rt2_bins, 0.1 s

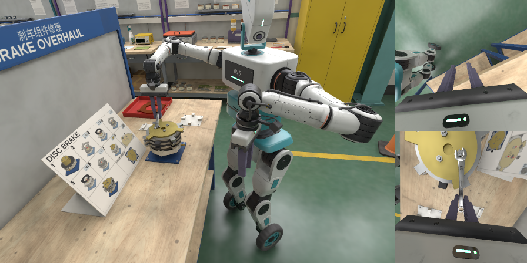R 481 -237 150, 4 -1 -100, 86 -51 4, 16. L 383 359 188, -1 0 -100, 86 50 0, 36. Base. Camera 766 798 707, -37 -75 -54, -88 47 -6

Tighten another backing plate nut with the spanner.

0 131 126 128 128 128 137 255 128 128 128 128 128 128 184 128 128 128
